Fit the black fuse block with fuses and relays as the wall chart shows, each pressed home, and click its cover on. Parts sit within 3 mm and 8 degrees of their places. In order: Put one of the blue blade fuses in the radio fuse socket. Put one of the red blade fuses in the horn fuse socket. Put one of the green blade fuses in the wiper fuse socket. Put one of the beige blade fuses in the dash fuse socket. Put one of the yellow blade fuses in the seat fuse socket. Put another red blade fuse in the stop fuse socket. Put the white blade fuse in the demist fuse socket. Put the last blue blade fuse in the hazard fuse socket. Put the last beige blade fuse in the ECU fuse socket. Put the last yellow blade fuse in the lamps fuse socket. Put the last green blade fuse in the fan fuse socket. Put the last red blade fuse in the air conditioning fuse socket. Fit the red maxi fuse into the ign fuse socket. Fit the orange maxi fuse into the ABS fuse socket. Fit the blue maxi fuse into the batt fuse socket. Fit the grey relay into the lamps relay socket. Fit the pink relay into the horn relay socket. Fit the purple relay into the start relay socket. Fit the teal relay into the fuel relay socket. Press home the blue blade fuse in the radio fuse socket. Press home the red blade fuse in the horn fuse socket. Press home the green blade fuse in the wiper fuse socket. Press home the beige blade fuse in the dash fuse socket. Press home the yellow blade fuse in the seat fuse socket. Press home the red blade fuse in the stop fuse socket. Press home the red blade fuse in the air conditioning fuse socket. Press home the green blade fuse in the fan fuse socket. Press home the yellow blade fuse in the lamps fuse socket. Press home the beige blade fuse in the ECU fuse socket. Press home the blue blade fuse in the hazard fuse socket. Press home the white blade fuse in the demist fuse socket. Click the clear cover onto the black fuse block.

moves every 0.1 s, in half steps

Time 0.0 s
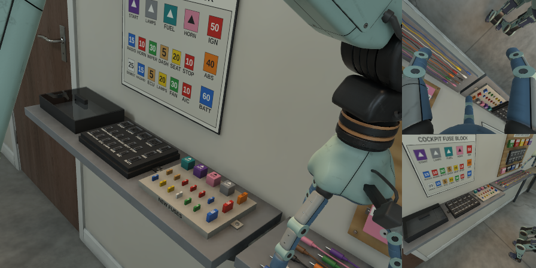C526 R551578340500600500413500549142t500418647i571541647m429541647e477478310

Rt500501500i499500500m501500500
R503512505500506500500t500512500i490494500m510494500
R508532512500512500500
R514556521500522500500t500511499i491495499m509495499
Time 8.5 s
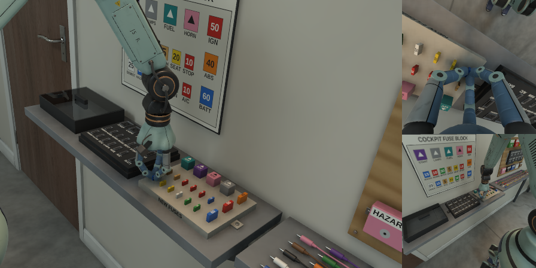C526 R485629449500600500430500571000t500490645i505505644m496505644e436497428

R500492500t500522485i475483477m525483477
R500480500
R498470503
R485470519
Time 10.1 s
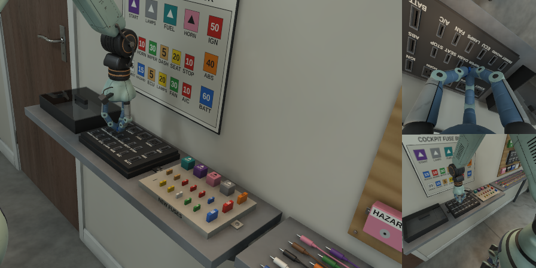C526 R451619496500600500430500571000t500490645i505505644m495505644e416495445

R450500570t500523485i474483477m525483477
R462502554
R473504537
R488508518
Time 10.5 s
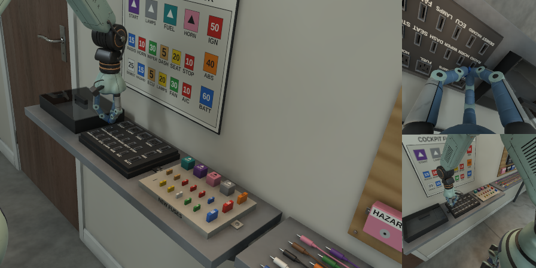C526 R442620508500600500430500571000t500490645i505505644m495505644e413498451

R495512506
R500514500
R501512498
R501508498
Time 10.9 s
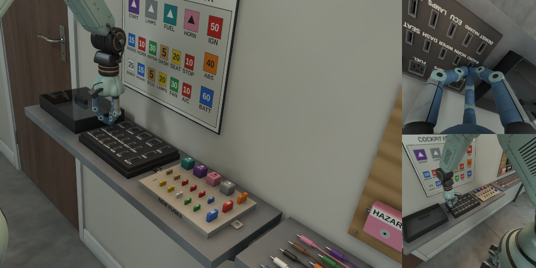C526 R441623509500600500430500571000t500490645i505505644m495505644e414499452

R500506500
hold
hold
hold
R497502500
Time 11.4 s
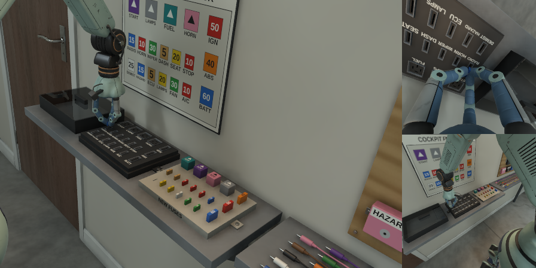C526 R441623509500600500430500571000t500490645i505505644m495505644e414500453

R493504502
R494504501
R497504500
R500506500
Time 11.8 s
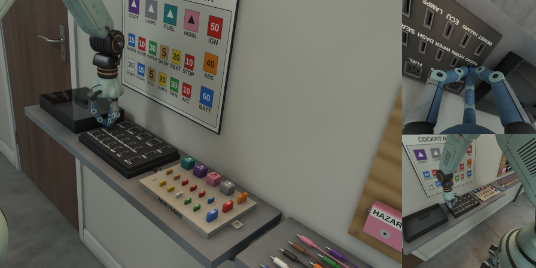C526 R440624509500600500430500571000t500490645i505505644m495505644e414500453

R500506500
R500512500
R500518500
R500520500t500525483i473483474m527482474
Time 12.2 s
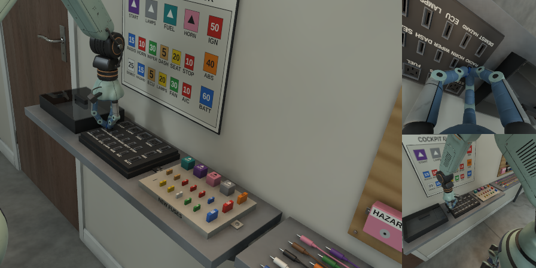C526 R441626509500600501430500571000t500490645i505505644m495505644e414501454

R500524500t500527481i470481470m530481470
R500524500t500530478i467479465m532479465
Rt500531476i466479463m533478463
hold
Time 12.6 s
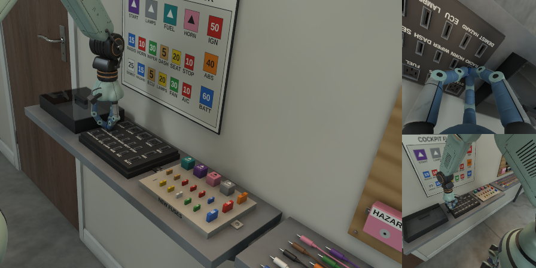C526 R441626509500600501430500571000t500491645i505505644m496505644e414501454

hold
R500512500t500517490i480487484m520487484
R500504500t500500501i499500500m501500500
R500500500t500498500i502501500m498501500
R500500500t500496500i503502500m497502500
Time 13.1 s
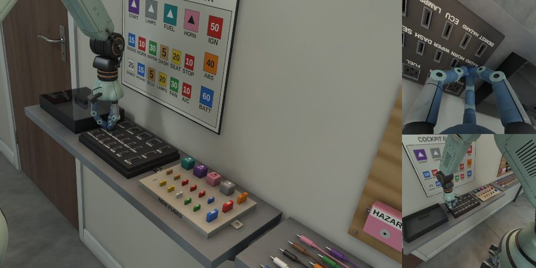C526 R441626509500600500430500571004t500488646i507506645m494506645e414501454

R500500500t500494499i506502500m494503500
R500498500t500493500i507502501m492502501
R500496500t500495501i507502502m493502502
Rm495501502
